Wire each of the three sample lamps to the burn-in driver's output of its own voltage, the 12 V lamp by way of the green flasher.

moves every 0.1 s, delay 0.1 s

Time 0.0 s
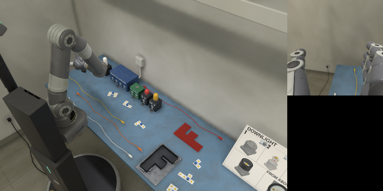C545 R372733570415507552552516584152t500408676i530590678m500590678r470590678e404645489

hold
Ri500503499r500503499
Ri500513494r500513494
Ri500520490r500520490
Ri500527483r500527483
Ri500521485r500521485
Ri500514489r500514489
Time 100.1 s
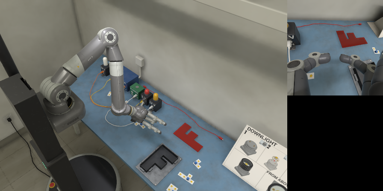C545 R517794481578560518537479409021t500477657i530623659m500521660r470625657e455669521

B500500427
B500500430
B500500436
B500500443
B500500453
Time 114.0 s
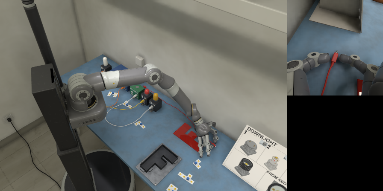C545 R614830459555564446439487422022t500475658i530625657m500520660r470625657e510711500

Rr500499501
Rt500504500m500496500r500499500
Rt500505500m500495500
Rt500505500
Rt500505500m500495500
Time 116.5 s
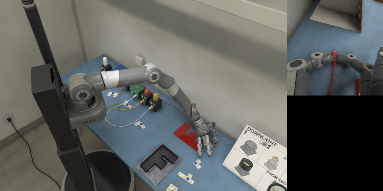C545 R613830460556564447439488421006t500483657i530619663m500512659r470630652e510711500

Ri500505496
hold
hold
R501497500
R501489500
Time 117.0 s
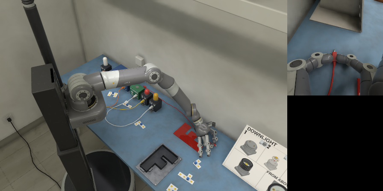C545 R613830460556564447439488421006t500483657i530624658m500512659r470626655e510711500

R501478499499499500500
R500468499499497500500
R500457499499495500500e492462514
R500449499499493499500e487456518
R499446500499492498500e485458519
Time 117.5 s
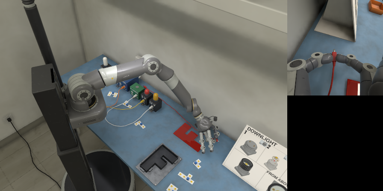C545 R614810460560563451446487417005t500483657i530624657m500511659r470626656e507693506

R499447499498492498500e482464521
R500454499498492498500e484470515
R499462499499493498500e491467497
R499463498499494498500e495461483
R500457497498493496500e494455474
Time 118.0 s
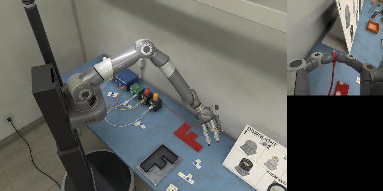C545 R613787460569559458457487411005t500483657i530624657m500511659r470626656e500678511

R499450499498491495500
R499447500498490494500
R500446499498490492500
R500447499497491491500
R500448499498491491500
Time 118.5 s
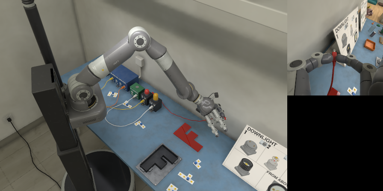C545 R613758459582548468471487405005t500483657i530624657m500511659r470626656e494652495

R499447501498491489500
R497447500498492488500
R496448501498492487500
R495448502498493487500
R493449503498493486500
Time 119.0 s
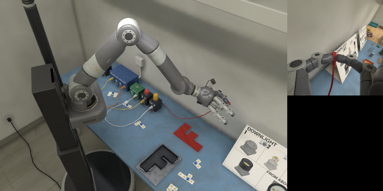C545 R612728460594528480484487402005t500483657i530624657m500511659r470626656e483636483

R491449505498494485500
R490450506498495485500
R489450507498495485500
R487451508499495485500
R486452508499496485500e482490499
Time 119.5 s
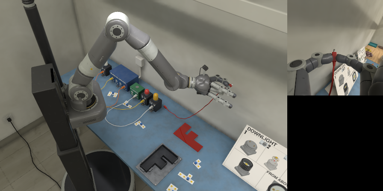C545 R605696465600498491491486401005t500483657i530624657m500511659r470626656e470625476

R488457507499497487500
R490464508500498490500
R492472505500499492500
R493479504500499494500
R496486503500499496500
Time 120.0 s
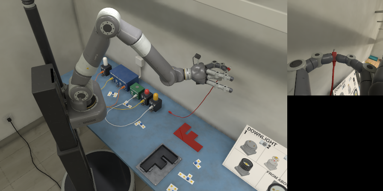C545 R600678468598482495492486401005t500483657i530624657m500511659r470626656e463621476

R498491502
hold
R500499500500500499500
hold
hold
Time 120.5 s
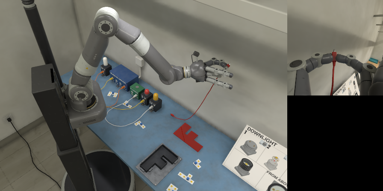C545 R599675469598479496493486401005t500483657i530624657m500511659r470626656e461620476

hold
hold
hold
hold
hold
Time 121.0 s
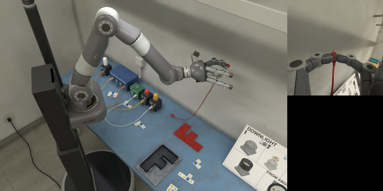C545 R599675469598479496493486401005t500483657i530624657m500511659r470626656e461620476

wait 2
R493498503
R486496506499499501500
R478494511499499502500
R471492516499498503500
R464489523498497504500
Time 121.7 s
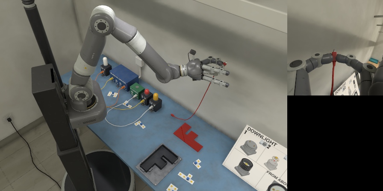C545 R593674472598480497494485401005t500483657i530624657m500511659r470626656e455618475

R460486529497497504500
R462487535496497505500
R466490540496496506500
R469496543496496507500
R471503544496496506500
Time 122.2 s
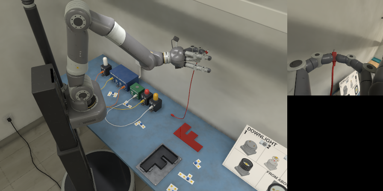C545 R573668490599489503501480402005t500483657i530624657m500511659r470626656e431611472

R471510544497496506500
R472515543497496506500
R471518541497496505500
R470521539497496505500
R470524537497497505500
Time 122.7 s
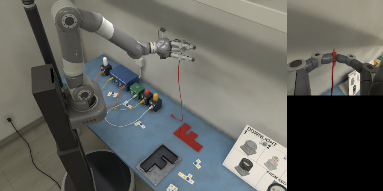C545 R557674514599500511511474404005t500483657i530624657m500511659r470626656e422610471

R471526536497497504500
R471529535497497505500
R471530533497497505500
R472532531497496504500
R472534531497496505500
